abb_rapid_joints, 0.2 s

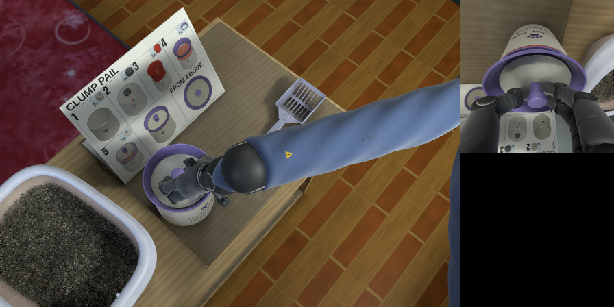R joints 121 44 -111 119 -64 -7 70, 802 -173 181, 50 14 -85, -10 99 10, 23, tips 0 -25 176, 15 16 175, -15 24 178. Torso joints 532. Base. Camera 444 -28 1173, 30 -26 -92, -65 -76 0
MoveAbsJ [121.4,44.3,-111.3,118.9,-63.9,-7.2,69.7], vmax, fine, tool0;
g_MoveTo 22.8;
Set_thumb [0.0,-25.0,176.5];
Set_index [15.2,16.2,175.1];
Set_middle [-15.2,24.4,178.3];
Set_torso [531.6];
Set_base [0.0,0.0,0.0];

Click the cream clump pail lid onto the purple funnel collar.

MoveAbsJ [121.4,44.4,-111.3,119.2,-63.9,-7.2,69.7], vmax, fine, tool0;
g_MoveTo 28.7;
Set_thumb [0.0,-27.9,176.0];
Set_index [15.2,21.3,175.6];
Set_middle [-15.2,28.4,177.8];
